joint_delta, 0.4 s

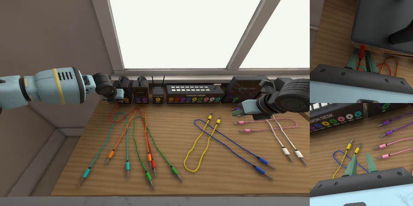R joints 119 79 -96 121 72 -69 46, 490 -385 126, 42 1 -91, 1 -100 -1, 27. L joints 122 36 -113 89 71 -57 62, 641 219 58, 43 0 -90, 1 -100 0, 26. Torso joints 415. Base. Head 0 46. Camera 190 0 504, 70 0 -72, 0 -100 0

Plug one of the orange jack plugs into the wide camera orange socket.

R500500500501500500500500 L532533518553537479431500 B500500500
